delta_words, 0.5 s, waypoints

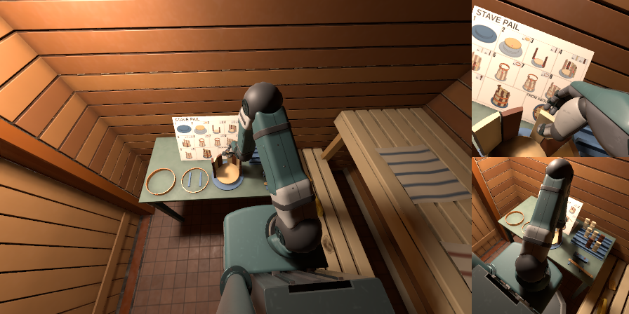R -38 801 528, -37 93 5, 10 -1 99, 29, tips 15 25 125, 24 68 125, 6 69 125. Base. Head -4 58. Camera 1744, 0 85 53, 100 0 0

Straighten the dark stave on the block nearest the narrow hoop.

R left 14 up 29 near 1 ccw 2 tipright 1 open 1t500500500i500500500m500500500 B500500500
